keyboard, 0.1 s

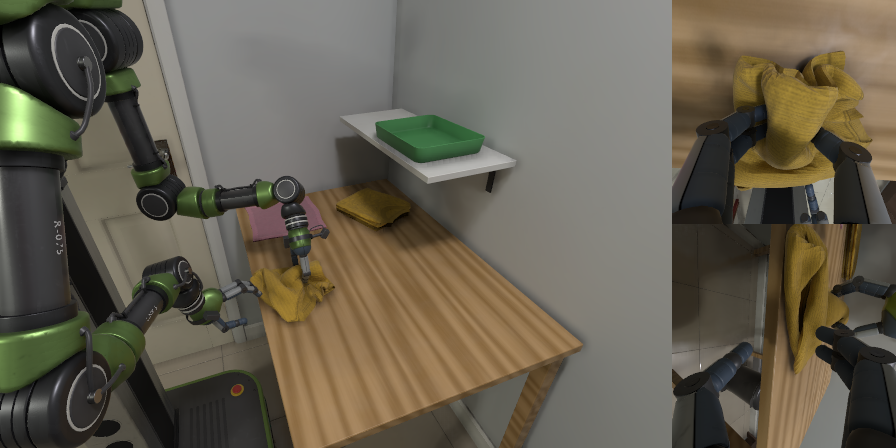R -246 646 658, 65 54 53, 42 -84 34, 70, tips 0 -44 145, 12 42 147, -12 43 147. L -113 637 772, 0 100 0, 33 0 -94, 24, tips 0 21 146, 12 -21 147, -12 -19 147. Base. Camera 1457, -2 52 85, 100 3 0

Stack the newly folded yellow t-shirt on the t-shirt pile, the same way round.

L> a4 r1 s2 x2
